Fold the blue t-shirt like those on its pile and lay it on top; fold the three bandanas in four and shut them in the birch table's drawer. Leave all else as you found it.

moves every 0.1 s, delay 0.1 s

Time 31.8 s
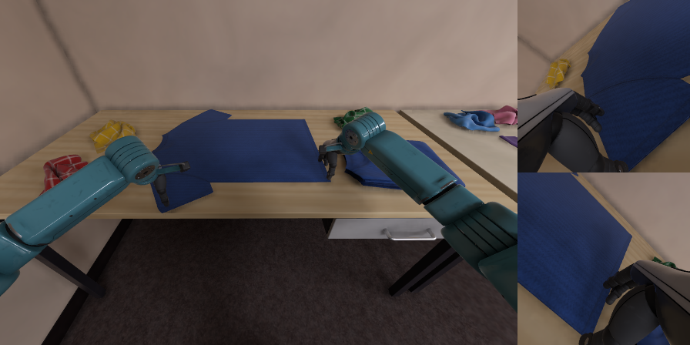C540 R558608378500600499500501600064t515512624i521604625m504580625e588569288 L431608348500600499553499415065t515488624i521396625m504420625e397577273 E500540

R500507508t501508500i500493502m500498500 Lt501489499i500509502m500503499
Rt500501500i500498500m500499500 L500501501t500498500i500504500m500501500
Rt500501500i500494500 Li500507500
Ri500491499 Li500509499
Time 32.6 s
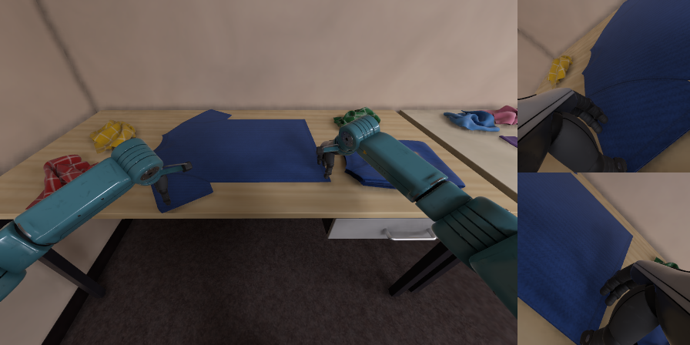C540 R557609379500600500500500600052t515515624i521584626m504579625e586569288 L431609349500600500554500416052t515485624i521415626m504421625e397577273 E500540

R500501500t500499500i500499500m499500500 L500502500t500501500m499500500
R499504500t500499500i500499500m500501500 L500505500t500503500i500504500m500499500
R498508500t500495501i500496500 L500508500i500504500
R498509500t500498500 L500509500
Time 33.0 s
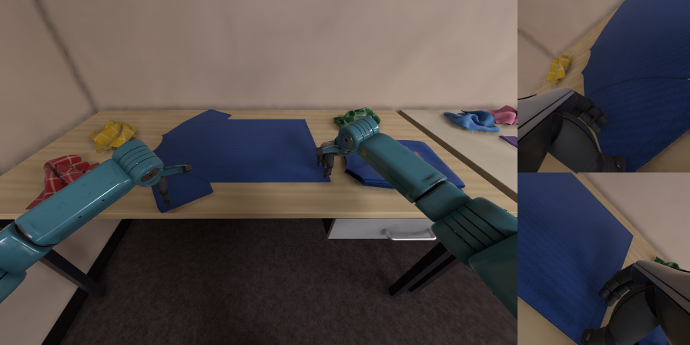C540 R557611379500600500500500600050t515515625i521580626m504579625e586570288 L431611349500600500554500416050t515485624i521419626m504421625e397578273 E500540

R499508500 L500508500
hold
hold
hold
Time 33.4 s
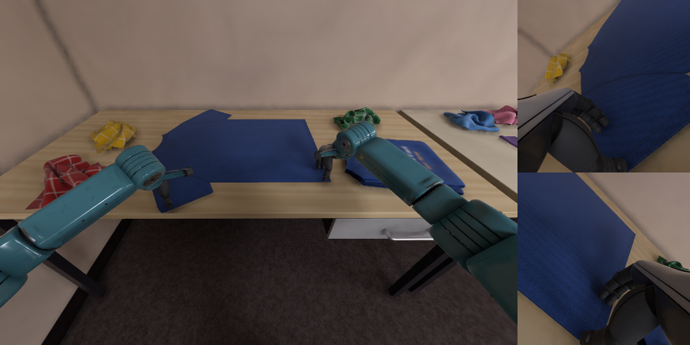C540 R557613379500600500500500600050t515514624i521579626m504579625e586570288 L431613349500600500554500416050t515486624i521420626m504421625e397579272 E500540

hold
hold
L499500500
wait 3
R500502501 L500501500
R500503501 L500502500
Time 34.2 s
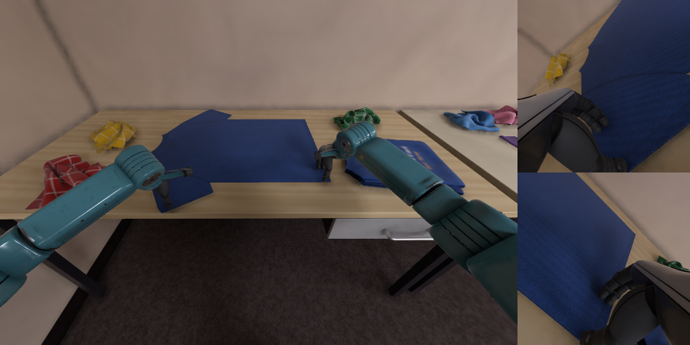C540 R557613380500600500500500600050t515514624i521579626m504579625e586570288 L431613349500600500554500416050t515486624i521420626m504421625e397579272 E500540

R499502500 L500502500
hold
L500501500
hold
hold
